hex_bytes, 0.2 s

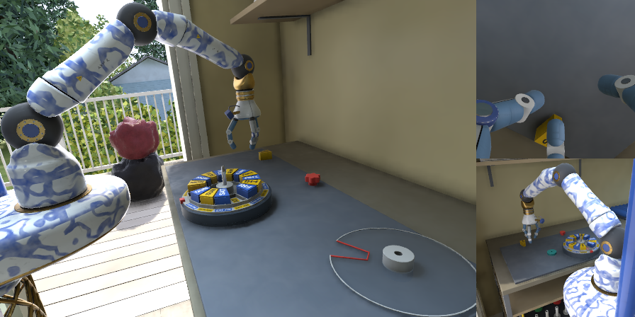R 15 229 919, -1 100 -1, -38 0 92, 47, tips 0 -21 147, 46 26 147, -18 10 147. Base. Camera 318, -3 29 96, 100 10 0

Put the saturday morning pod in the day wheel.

66798988D7F18014AEAB6800800800800800800800800800800800800
